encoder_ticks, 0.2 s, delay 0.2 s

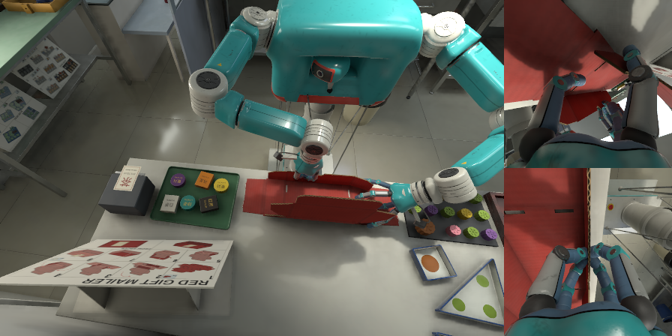R joints 88 37 -82 100 -84 82 124, 411 -83 56, -11 0 -99, -70 71 7, 0, tips 0 -6 120, 8 0 121, 0 8 121, -8 0 120. L joints 61 52 -63 93 -71 52 37, 489 115 35, 0 -70 -72, 100 0 0, 126, tips 0 65 126, 14 0 123, 0 -81 119, -56 0 123. Torso joints 381. Base. Camera 815 -180 732, -52 -9 -85, -11 99 -4
3046,2473,1118,3182,1088,2978,3459,0,0,-6,120,8,0,121,0,8,121,-8,0,120,2738,2644,1326,3102,1243,2645,2472,126,0,65,126,14,0,123,0,-81,119,-56,0,123,381,0,0,2048

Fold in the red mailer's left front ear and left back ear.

3043,2472,1113,3181,1084,2976,3458,0,0,19,100,-26,2,87,0,-27,84,25,2,88,2739,2640,1326,3098,1244,2647,2471,114,0,73,119,13,0,123,0,-52,128,-56,0,123,381,0,0,2048
